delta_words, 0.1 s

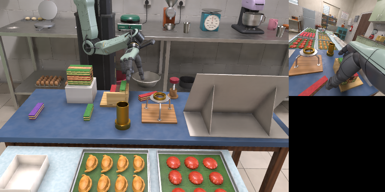R -30 478 1084, 21 86 -46, -51 -30 -80, 83, tips 19 -13 147, 19 125 148, 8 53 89, -13 48 79. Base. Camera 602, 2 47 88, 100 -3 0

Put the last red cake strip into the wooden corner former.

R right 19 down 5 away 5 tipaway 1 cw 6 tipright 6t500500500i500499501m500500500r500500500 B500500500
